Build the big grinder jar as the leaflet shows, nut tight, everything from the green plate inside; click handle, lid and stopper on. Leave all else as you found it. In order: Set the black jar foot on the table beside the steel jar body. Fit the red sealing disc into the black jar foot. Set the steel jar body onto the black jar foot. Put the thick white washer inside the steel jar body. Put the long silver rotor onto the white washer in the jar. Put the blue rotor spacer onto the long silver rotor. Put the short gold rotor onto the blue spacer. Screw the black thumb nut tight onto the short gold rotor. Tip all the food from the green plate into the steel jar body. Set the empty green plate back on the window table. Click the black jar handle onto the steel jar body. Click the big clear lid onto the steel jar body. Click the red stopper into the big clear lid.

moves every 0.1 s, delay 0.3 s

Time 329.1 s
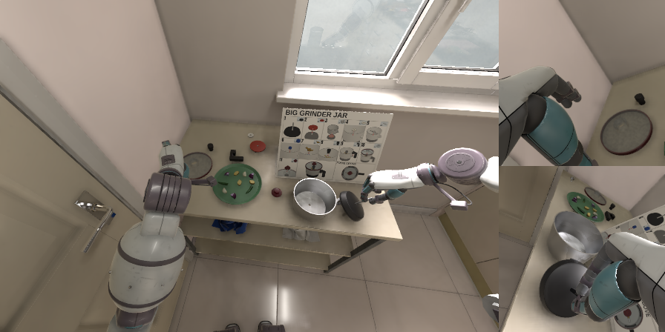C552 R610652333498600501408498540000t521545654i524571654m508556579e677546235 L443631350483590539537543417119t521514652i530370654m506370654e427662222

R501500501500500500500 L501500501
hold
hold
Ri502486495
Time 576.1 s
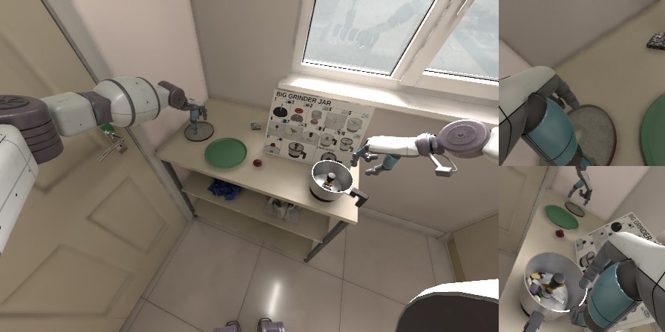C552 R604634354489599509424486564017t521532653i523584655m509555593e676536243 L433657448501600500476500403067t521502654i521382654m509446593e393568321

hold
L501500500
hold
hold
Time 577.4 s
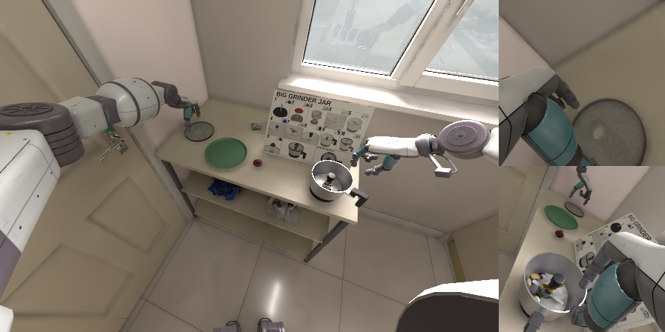C552 R603634354489599510424485564017t521532653i523584655m509555593e676536243 L427659453500600501478501402067t521502654i521382654m509446593e396570322

Lt500509499i510491500m499460554
Lt500510499i508491499m500433550
Li506495499m501440527
Lm503461506
Lm502484500
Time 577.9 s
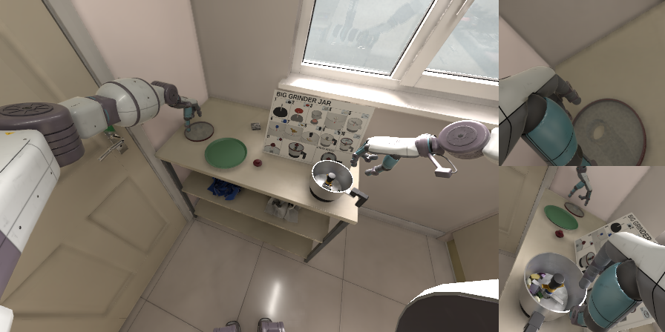C552 R603634354489599510424485564017t521532653i523584655m509555593e676536243 L427659453500600501478501402100t521511652i530372654m506410648e396570322

hold
hold
Lm500499500
hold
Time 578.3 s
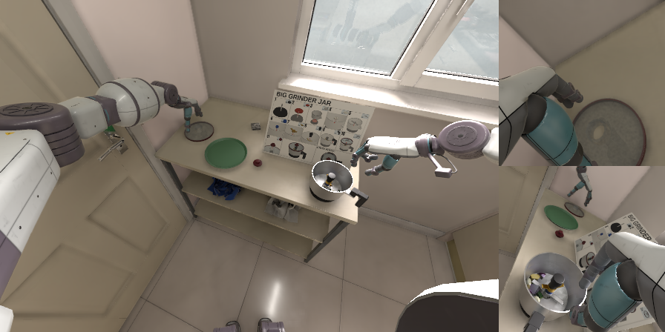C552 R603634354489599510424485564017t521532653i523584655m509555593e676536243 L427659453500600501478501402119t521514652i533374655m509370655e396570322

hold
R495505498t500497500i500503500 Lt500493502i501500500m500502500
R490509496500501500500t500493500i499507500 Lt500490502i501504500m500506500
R488512495t500490500i499510500 Lt500487501i501507500m500509500
R488512495500501500500t500489500i499511500 Lt500489500i500507499m500510500
R488512494500502500500t500489500i499511500 Lt500491499m500510500
R488513494t500489500i499511500 Lt500491500i500505499m500511500
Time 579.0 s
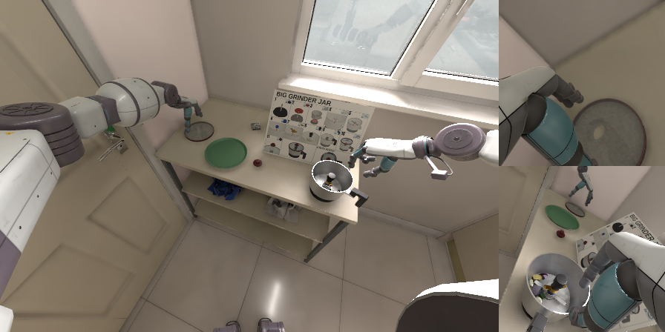C552 R601637353489599510425485564024t521527653i522589655m509555593e676539244 L427659453500600501478501402109t521506654i534379656m509374655e396570322

R490512495t500490500i500509500 Lt500490500i500507500m500511500
R493512497 Lt500489500i500509500m500511500
R496511498500501500500 Lt500490500i500510500m500511500
R497510499t500499500 Lt500492500i500510500m500511500
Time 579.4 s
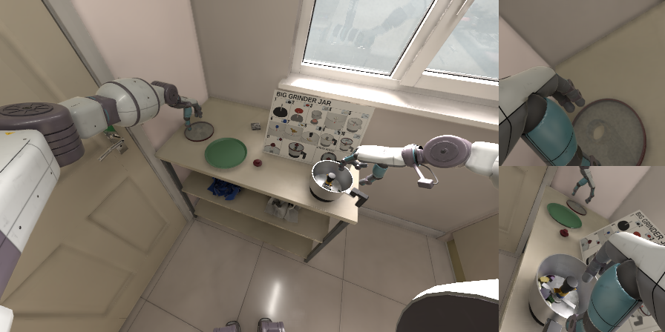C552 R596642351489599510426486566045t521514653i521603655m509555593e676543244 L427659453500600501478501402086t522493653i534386655m509388655e396570322

R498505499 Lt500498500i500510500m500505500
Lt500499500i500504500m500504500
Lt500503500m500501500
Lt500493499i500503499m500505499
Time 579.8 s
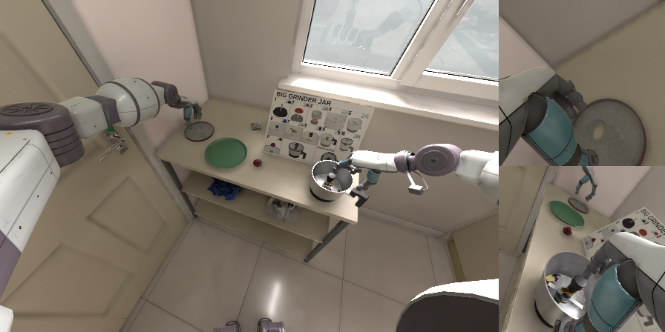C552 R594647350489599510427486566051t521509653i521606655m509555593e676547244 L427659453500600501478501402061t522482653i534399655m509401655e396570322

Lt499500500i500502500m500501500
Lt500498500i500502500m500502500
R500502500 Lm500499500
R500504500
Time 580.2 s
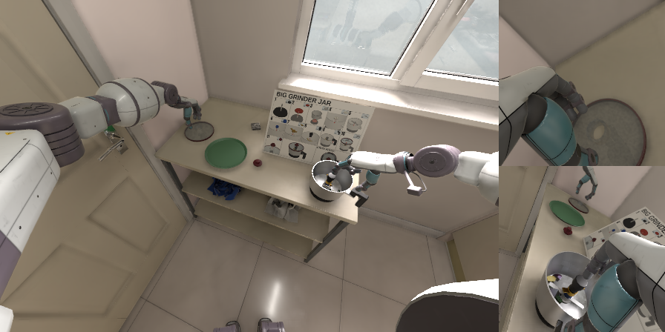C552 R594647350489599510427486566051t521509653i521606655m509555593e676547244 L427659453500600501478501402055t522480653i533403654m509405654e396570322

R500506500
R500506500
R501506500
R501507500
